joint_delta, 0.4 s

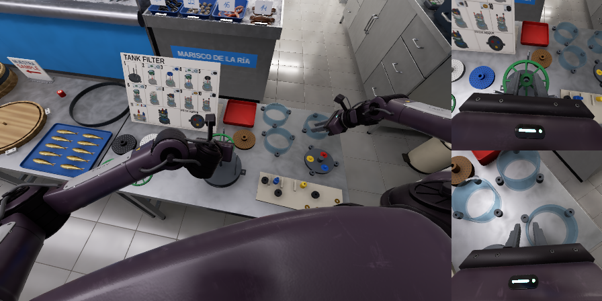R joints 45 78 -78 65 -29 28 -126, 496 -548 68, 48 31 -82, 53 -85 0, 26. L joints 53 20 -78 110 -49 -66 -70, 458 -102 192, 63 -33 -71, -46 -89 0, 27. Torso joints 875. Base. Head -17 58. Camera 121 -24 711, 50 -15 -85, -29 -96 0

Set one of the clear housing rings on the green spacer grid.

R482469495463524507497500 L524506442491569507481492 B500500500
